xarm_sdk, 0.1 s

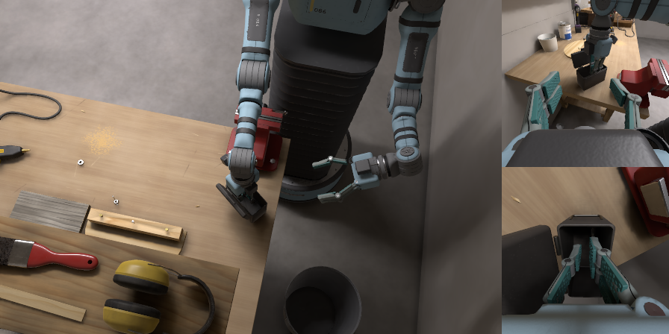R 550 -156 57, 4 2 -100, -78 62 -2, 14. L 518 50 201, 31 -89 -34, -94 -33 0, 84. Camera 971 -57 1329, -37 -7 -93, -21 98 1
right.set_servo_cartesian([550.1, -156.5, 56.8, -179.0, 2.5, -128.2])
right.set_gripper_position(97)
left.set_servo_cartesian([517.7, 49.9, 200.6, -179.4, -70.1, -71.3])
left.set_gripper_position(592)

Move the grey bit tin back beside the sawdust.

right.set_servo_cartesian([550.5, -155.8, 75.6, -179.0, 2.5, -128.7])
left.set_servo_cartesian([517.8, 49.7, 200.6, -179.4, -70.1, -71.3])
